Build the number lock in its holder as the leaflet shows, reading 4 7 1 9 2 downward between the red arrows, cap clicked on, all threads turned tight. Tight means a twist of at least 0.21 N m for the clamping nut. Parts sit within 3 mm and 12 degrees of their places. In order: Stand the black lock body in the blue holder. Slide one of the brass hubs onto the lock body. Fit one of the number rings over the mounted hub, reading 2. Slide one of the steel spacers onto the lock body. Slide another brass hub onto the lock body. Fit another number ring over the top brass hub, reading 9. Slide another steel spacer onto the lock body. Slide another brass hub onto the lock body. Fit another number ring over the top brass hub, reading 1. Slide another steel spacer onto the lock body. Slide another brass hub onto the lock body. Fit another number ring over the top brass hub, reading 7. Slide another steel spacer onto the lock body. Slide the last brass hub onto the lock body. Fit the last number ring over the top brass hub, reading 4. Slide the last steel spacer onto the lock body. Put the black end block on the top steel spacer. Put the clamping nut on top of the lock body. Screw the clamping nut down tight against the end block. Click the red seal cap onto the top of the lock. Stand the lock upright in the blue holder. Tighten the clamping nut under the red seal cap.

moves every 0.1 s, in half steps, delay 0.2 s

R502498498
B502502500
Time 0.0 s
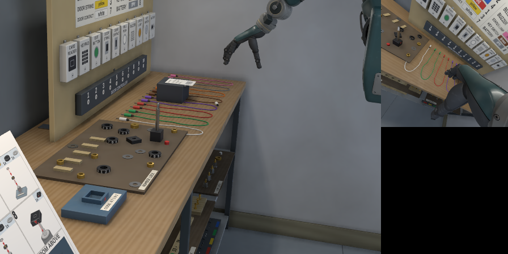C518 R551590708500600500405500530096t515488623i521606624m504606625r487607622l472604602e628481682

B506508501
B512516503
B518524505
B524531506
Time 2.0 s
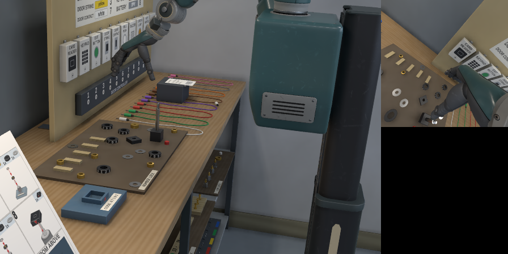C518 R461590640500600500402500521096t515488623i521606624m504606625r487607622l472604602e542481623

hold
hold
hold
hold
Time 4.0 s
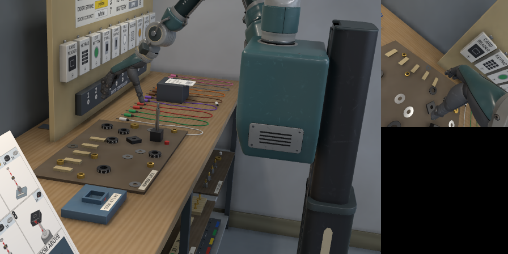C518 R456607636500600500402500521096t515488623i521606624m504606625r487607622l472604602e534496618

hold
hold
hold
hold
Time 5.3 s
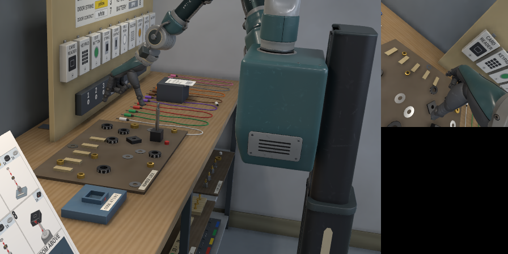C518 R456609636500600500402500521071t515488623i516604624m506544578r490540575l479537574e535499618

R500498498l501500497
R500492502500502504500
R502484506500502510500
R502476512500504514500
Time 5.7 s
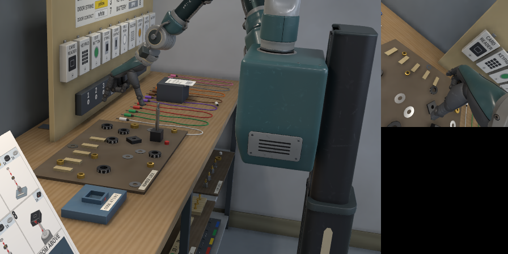C518 R456609636500600500402500521072t515488623i515606624m506543575r490540566l479539560e535499618

R501468520501508520500
R503462526501510524500
R507458530503512526500e565518528
R509456534503516528500
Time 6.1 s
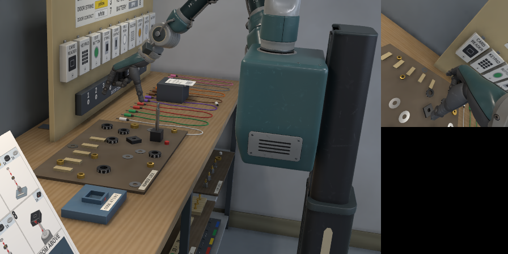C518 R455604639490600500403490524072t515488623i515606624m506543575r490540566l479539560e541500620

R515458540503520530500e579534533
R519462541503520528500e583546535
R523472537503522524500e581554535
R527484533501524520500e575562534
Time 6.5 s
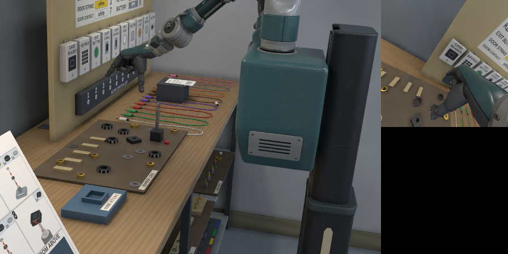C518 R457595647471596505411471534072t515488623i515606624m506543575r490540566l479539560e556504625

R527498523498524514500e569570534
R526510509494522506500e559580534
R522524491492516498500e547582532
R517532473490510492500e535584529
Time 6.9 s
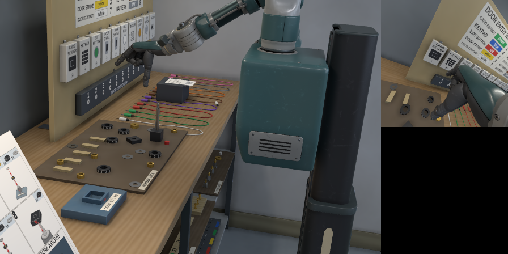C518 R462591655459590511423459548072t515488623i515606624m506543575r490540566l479539560e572516632

R511538454488502488500e523584527
R506540438487494484500e511582524
R500536424487486480500e497572522
R499532414487478478500e489568520
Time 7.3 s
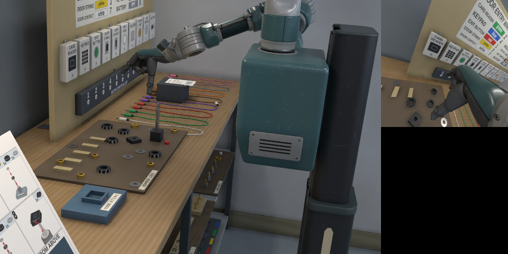C518 R466598650464593507426467558072t515488623i515606624m506543575r490540566l479539560e580533638

R497526408487474480500e483560517
R499518408489470482500e481554515
R501510412491468484500e476542511
R503504420494468486500e476532509
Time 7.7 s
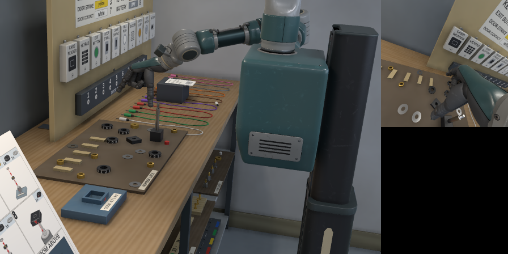C518 R466606631480598492413486548072t515488623i515606624m506543575r490540566l479539560e577550643

R504502430494472488500e478524507
R506500444496478492500e482518505
R505500460498484494500
R505498476498490496500
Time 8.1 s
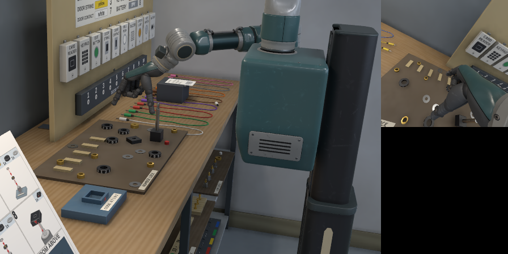C518 R467607616492599485405497530072t515488623i515606624m506543575r490540566l479539560e573555644

hold
hold
R500498498
hold
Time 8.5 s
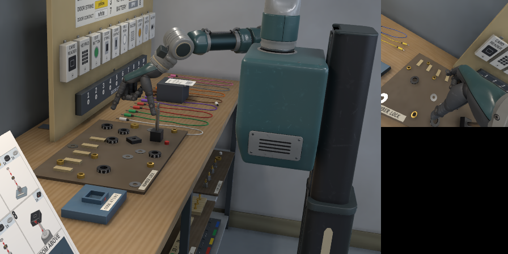C518 R468607611496598483403500523072t515488623i515606624m506543575r490540566l479539560e571557645

hold
hold
R502498496
hold
R502498496
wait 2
R506492506500488502500
R509486518498474502500
R511480526496466502500
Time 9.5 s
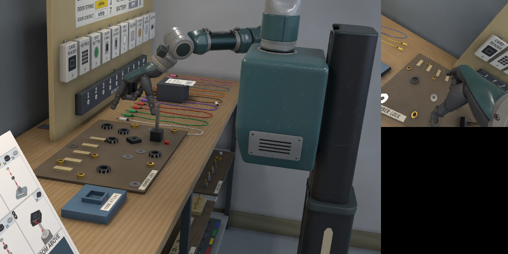C518 R468607611496598483402500522072t515488623i515606624m506543575r490540566l479539560e571557645

R509478528496464502500
R509480530496464502500
R511484530496464502500
R513490532496462500500
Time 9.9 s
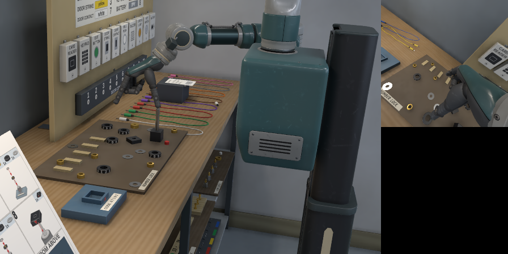C518 R470603616501598479400500498072t515488623i515606624m506543575r490540566l479539560e575555644

R513494532496462500500
R511498532496462500500
R513500534496462500500
R513502534496462498500
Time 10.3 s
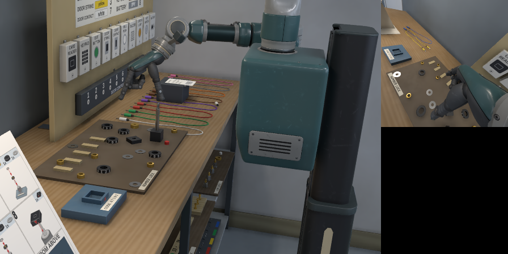C518 R473602623507597476404500471072t515488623i515606624m506543575r490540566l479539560e574555644

R513504532498462498500
R513504532498460498500
R513504532496460496500
R513506532496462496500
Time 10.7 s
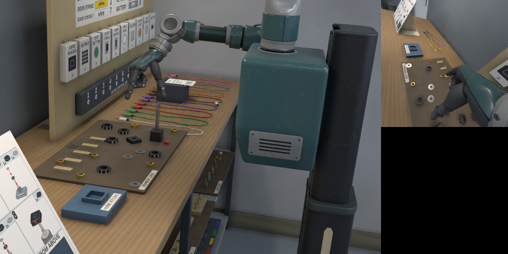C518 R476602631515596475416499446072t515488623i515606624m506543575r490540566l479539560e569559645

R513508532498462496500
R515510532498462496500
R513510532500462496500
R513512530500462496500
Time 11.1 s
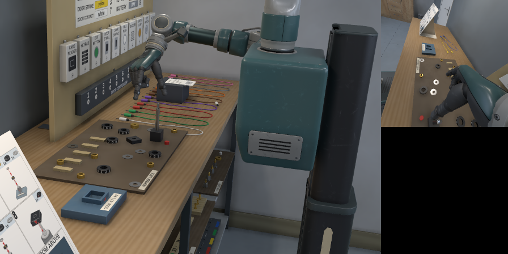C518 R479604638524594477434499425072t515488623i515606624m506543575r490540566l479539560e559564646

R513514530500462494500
R513514530500462494500
R511514528500462494500e442508494
R511512524500468494500e452486496
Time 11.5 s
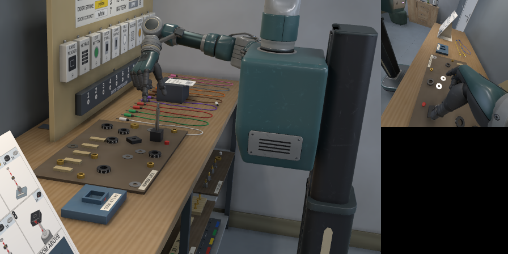C518 R482606646533593483457499410072t515488623i515606624m506543575r490540566l479539560e549568646

R509508520502472496500e462464499
R510504514502482498500e478462499
Re488478500
hold
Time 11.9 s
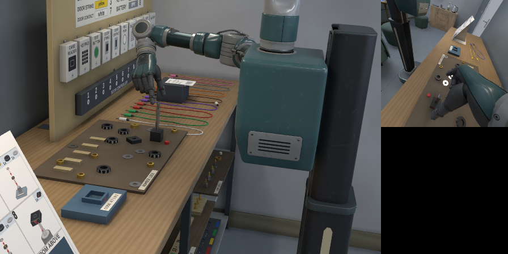C518 R484609651539592490478499402072t515488623i515606624m506543575r490540566l479539560e540566645

hold
hold
R502516500502494500500t500505501i500495501
R502532502502488500500t500511502i500490502
R502548500t500512501i500488501
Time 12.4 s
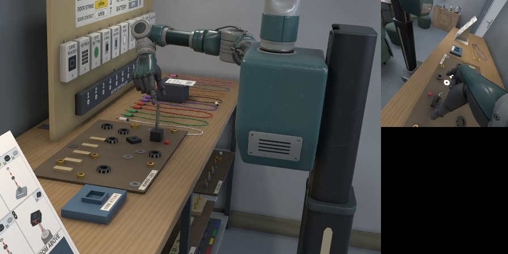C518 R484609652539592491479499402072t515488623i515606624m506543575r490540566l479539560e539563645

R502556498t500511499i500487495
R502558498t500510494i500489491
R500558498t499511487i500489484
R500558498t500510485i499496493
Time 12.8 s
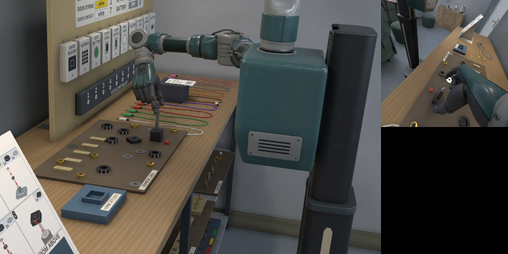C518 R484618653540591493484500401050t515501624i515590624m506543575r490540566l479539560e537566645

R502558498t500504491i500497493
R502558498502498500500t500501499i500498498m500500499
R502554496t500504501i501494497m501500498r500500499l500500499
R502540496t500501499i500499500m500500499r499500500l499500500
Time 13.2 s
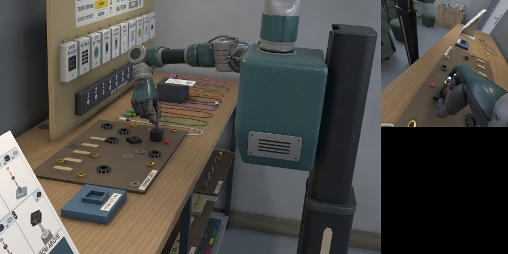C518 R484630653540591493484499401033t515514610i515580611m506543575r490540566l479539560e535570644

R502524498t500505498i500497500m500500499r500500499l500500499
R502510498t501507498i501495499m500500497r500500497l501500497
Ri501494498
Rt500496498i499504499m500500502r500500502l500500501
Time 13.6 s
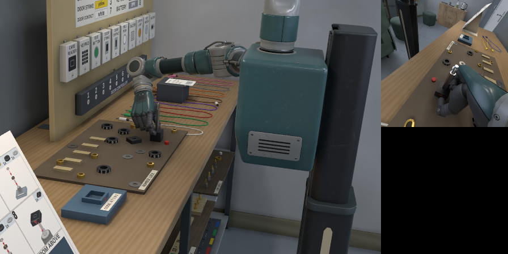C518 R484639653540591494485500401028t515516610i516576609m506543573r490540565l478539559e533573643

Rt500493499i499507500r500500502l500500502
Rr500500502
Rt500498500r500500501l500500501
Rt501505499i501493500
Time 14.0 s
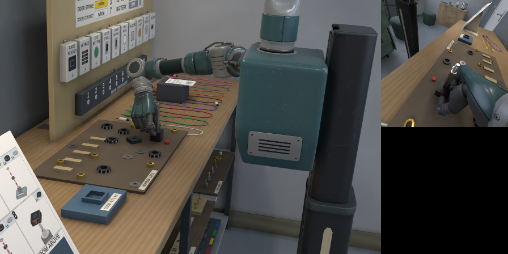C518 R485640653540591494485500401029t516516608i516578608m506543574r490540565l479539559e533574643

Rt501511499i501488500
Rt501510499
Rt501509499
Rt500501498i501495497m500500499r500500499l500500499
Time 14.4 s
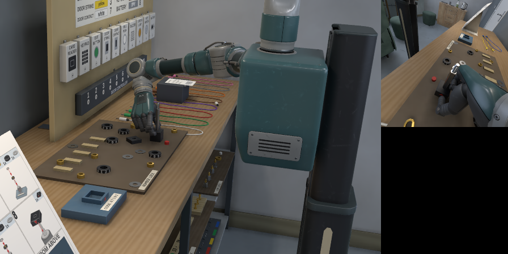C518 R485640653540591494485500401022t517520607i517572608m506543574r490540566l479539560e533574643

Rt500509496i502487493m500500497r500500497l500500498
Rt501517493i504480489l501500497
Rt502520493m500500497r500500497
R500492496t502522491i504479489m500500497r500500497l501501497
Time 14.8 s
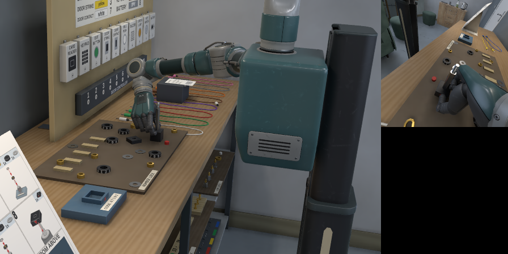C518 R485640653540591494485500401019t517522606i517569607m506543572r490540564l478539558e533574643

R500480498m500500497r500500497
R498464488500504500500m500500497r500500497l500501498e504484504
R497454470500512500500i504478489m500500497r500500497l500500498e522478509
R490456446498520500500e532482509
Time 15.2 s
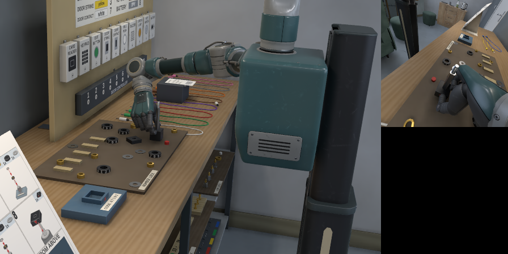C518 R484639653540591494485500401018t517523607i517569608m506543569r490540561l479540555e533573643

R482472421498530500500m500500497r500501498l500501498e538490509
R477486405498536500500e542490507
R477490401498538500500
R479490401498538500500t505521491i495480488m500501498r499501499l500501499
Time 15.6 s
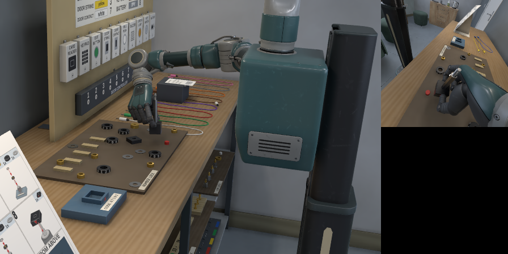C518 R482631643539591489472500404018t515523607i526568609m506543566r491540558l479540553e540569645

R477492401498538500500
R477492401498538500500t506520491m500501499r499501499
R477492403496538500500t506519491r500502499
R477494403498538500500i494481489
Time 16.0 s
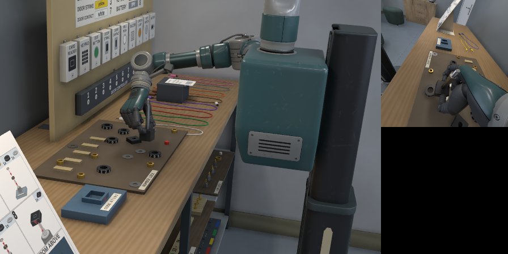C518 R477630622535591480448501414018t515523608i527568609m506544563r490541557l478542551e548567646

R477494403498538502500
R477494403498538502500t505518492
R477494403498538500500i500481490
R475496403498538500500
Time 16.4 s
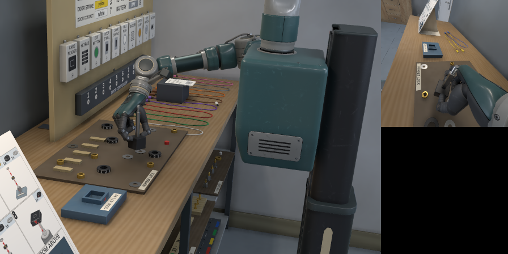C518 R471629600527591470425500434019t519523607i520569609m506545563r490543556l478542551e552567646

R475498403498538500500i501482491e478500499
R477498403500536500500e468500499
R479496403500536500500i503483492
R481496401498536500500
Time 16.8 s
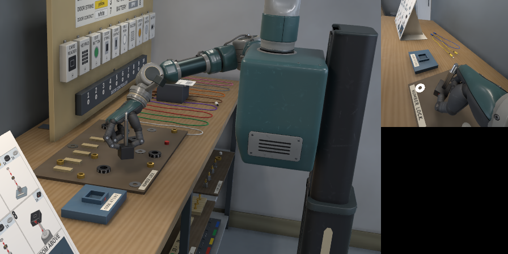C518 R466629583520591464411501453019t521523608i517568608m506545563r490543556l478542551e549567646

R481496401498536500500
R481498401500536498500
R479500403500536498500
R479506409500536500500
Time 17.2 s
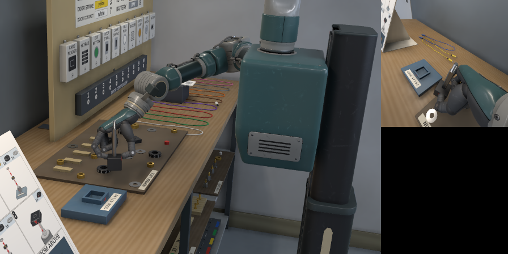C518 R460629563510592461402501478019t521523607i517568608m506545563r490543556l478542551e538570645

R479510415500534500500
R484510429500528500500t500518492
R488508446500522500500
R495506466500514500500e465518473
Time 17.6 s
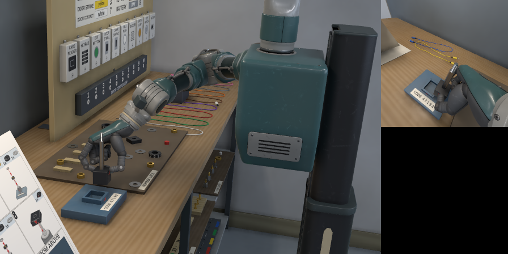C518 R455630545499592460400500503019t521523607i517568608m506545563r490543556l478542551e519580637

R499502484
R500500496500502502500
hold
R502498498
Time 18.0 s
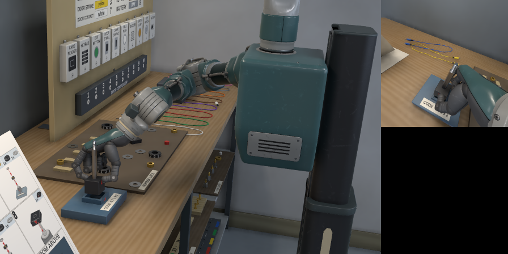C518 R453631537494591460401500515019t520523607i517568608m506545563r490543556l478542551e510585630

hold
R502502500502498498500
R502508502508492498500t499518492
R502514502508492498500
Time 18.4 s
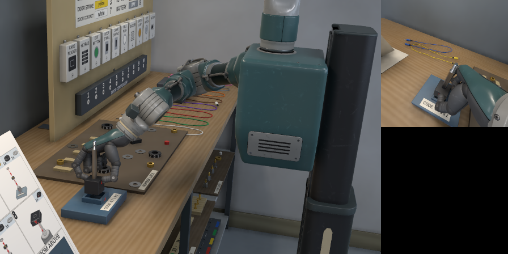C518 R453631537494591460401500515019t520523607i517568608m506545563r490543556l478542551e511586630

R502516500
R502512498502498500500
hold
hold
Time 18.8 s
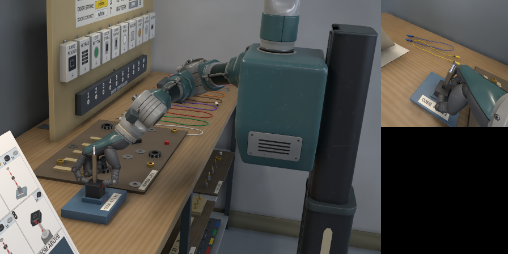C518 R453634538497593463401501511019t520523607i517569609m506545563r490543556l478542551e510585630

hold
R500504498
R500508498
R500508498
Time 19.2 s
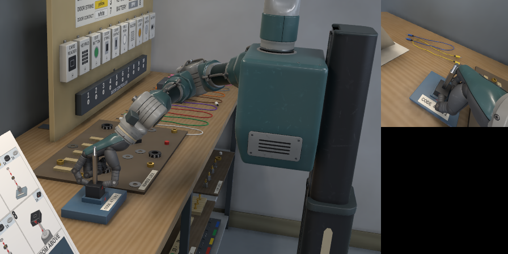C518 R453635538497593464401500510019t520523607i517569609m506545563r490543556l478542551e510586630

R500506498
R500504498t498518492i503482491
hold
hold
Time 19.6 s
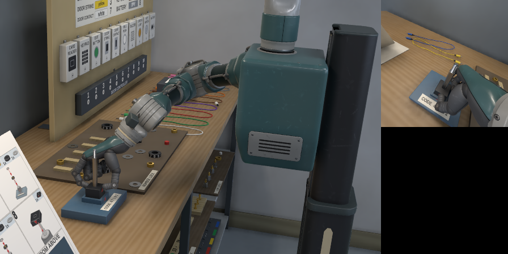C518 R453636538496593464401500510019t520523607i517568608m506545563r490543556l478542551e511587630

R500502498t499509496i502490496
Rt501500500i500499500
Rt500499500i500501500
Rt500498500i500502500
R502500498t499498500i500502500
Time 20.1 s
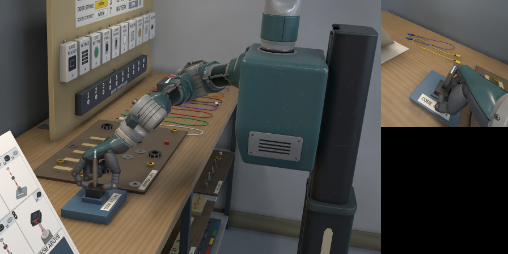C518 R453637538496593463401500510020t520522608i517569609m506545563r490543556l478542551e511587630

Rt499498500i500502500
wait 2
R502498498t499501499i500501499m500499504r500499502l500499501
R502496498t498502499m500500506r500498506l500500503
R502484498500498500500t498502499m500500506r500499505l500499504
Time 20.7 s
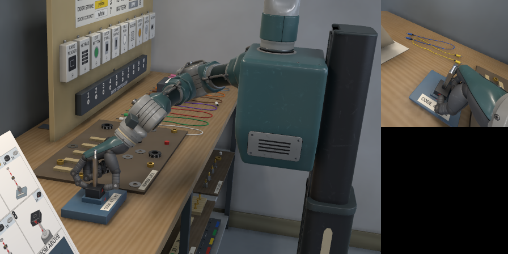C518 R453637538496593464401500510024t519519608i517572608m506545563r490543556l478542551e511587630

R502464498500496500500m500500506r500499503
R500438498500488500500m500499504r500500502
R500412498498480502500m500499503r500500502l500500502e501438520
R502400500498472502500m500500502r500500502
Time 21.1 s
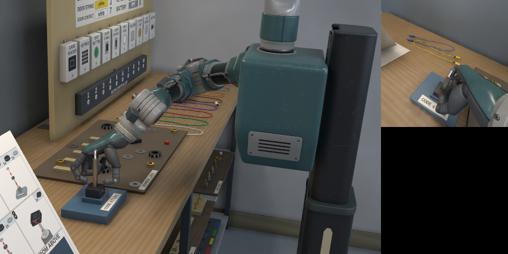C518 R453632538497593463400500508022t517521607i517572608m506544571r490541561l478541555e510585631

R504398506500468500500r500500502
R513420524500466500500r500500502l500500501
R524458553498466502500m500500501r500500502
R535494579498468502500l501500501
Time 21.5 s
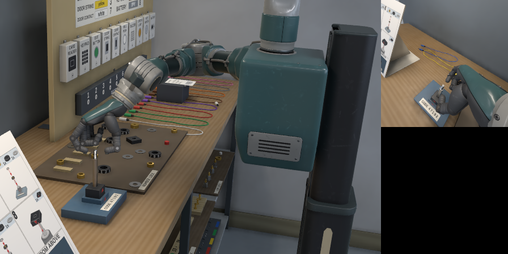C518 R453612539505593463401500488022t517521606i517573608m506544574r490541564l478541557e511572634

R541516591498470500500r500499501l501498502
R541526593498470500500
R539530591500468500500l500499501
R539534589500468502500
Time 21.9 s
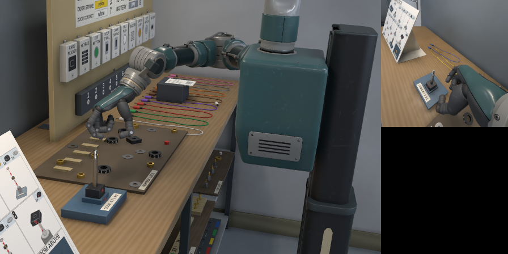C518 R461611556514592464406500465022t517521606i517573608m506544574r490540566l479539559e530567643

R539538585500470500500
R537542583500470500500
R535548581502468500500
R536554577502470500500
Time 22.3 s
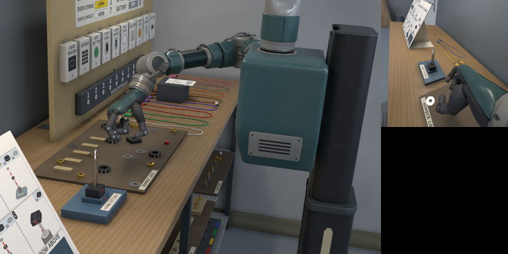C518 R470619574522592467416500445022t517521606i517573608m506544574r490540566l478539559e548567646

R534558573502470500500
R532558569502470500500
R530558565502472500500
R526552553502476500500
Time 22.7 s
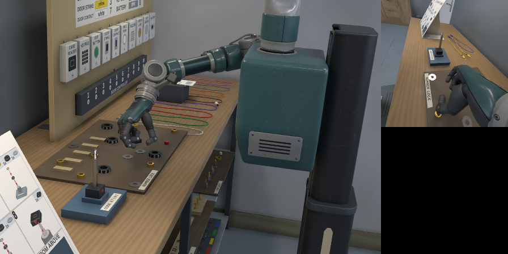C518 R478630591529592472430500428022t517521606i517573608m506544574r490540566l478539559e554567646

R521538539502482500500e492502500
R511522522500488500500
R504508508
hold
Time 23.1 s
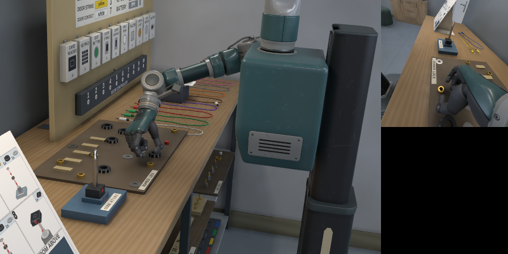C518 R483639602533591477442500418022t517521606i517573608m506544574r490540566l478539559e554568646

R502498498
hold
hold
R502506490502506500500
R503514482502512500500
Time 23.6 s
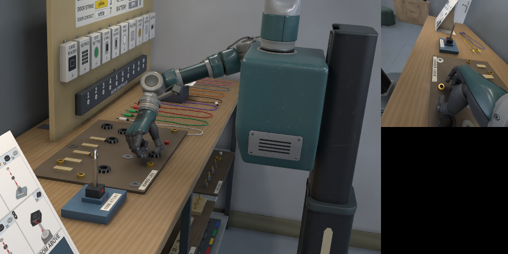C518 R483640602533591477443500418022t517521606i517573608m506544574r490540566l478539559e553568646

R503522478500514500500
R501524482500512500500
R500522488500508500500
R502514494
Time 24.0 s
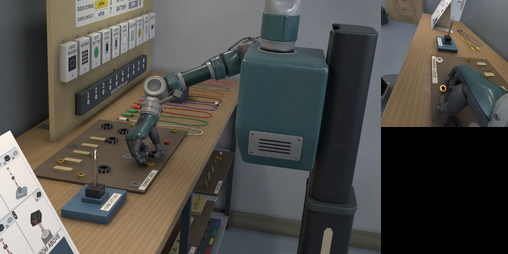C518 R483644599532591475437500422022t517521606i517573608m506544574r490540566l478539559e554568646

R502508498
R502502498
Rt499500500
hold
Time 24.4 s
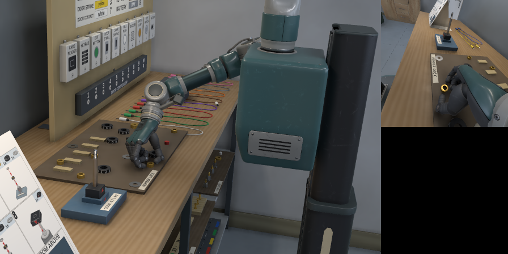C518 R483646598531591474435500424021t518521606i517573608m506544574r490540566l478539559e554569646

Rt499503500i500497500
Rt500505500i500495500
hold
Ri501495500
Ri501495500
Rt500502500i501495500
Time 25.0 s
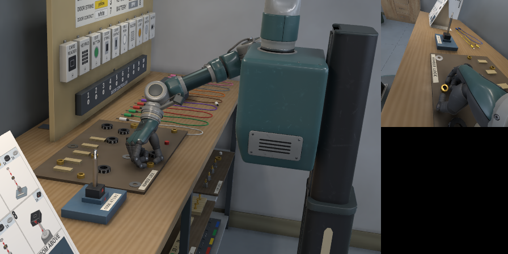C518 R483646598531591474436500424015t518525606i517568608m506544574r490540566l478539559e554569646

Rt500503500i500495500
Rt500504500i500495500
Rt500504500i500495500
Rt499499500i500499499
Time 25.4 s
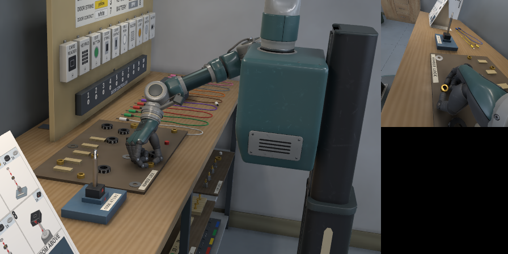C518 R483646598531591474436500424010t518528606i518563608m506544574r490540566l478539559e554569646

Rt500501499i501498498m500500499r500500499
Rt500504498i501495497m500500497r500500497l501500497
R502498498t501506498
R502486498t500503499m500500497r500500497
